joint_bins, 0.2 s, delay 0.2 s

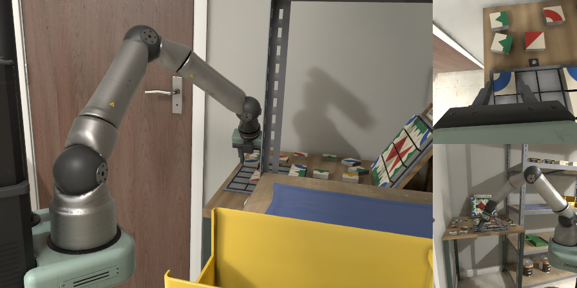R joints -39 41 -46 100 73 45 96, 653 130 21, 39 31 -87, 62 -78 0, 56. Torso joints 405. Base. Camera -231 -885 443, 56 78 -27, 82 -58 3

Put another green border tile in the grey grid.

129 138 128 104 119 138 146 130 128 128 128 128
